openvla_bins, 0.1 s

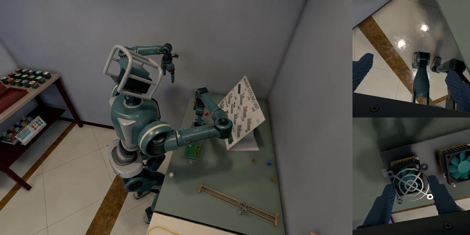R 160 5 1267, 3 73 68, -27 66 -70, 52. L -55 -288 1357, 2 72 69, 51 59 -63, 110. Base. Camera 1011, -2 -72 -69

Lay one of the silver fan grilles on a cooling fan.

127 127 129 128 128 128 96 128 128 128 128 128 128 255 128 128 128
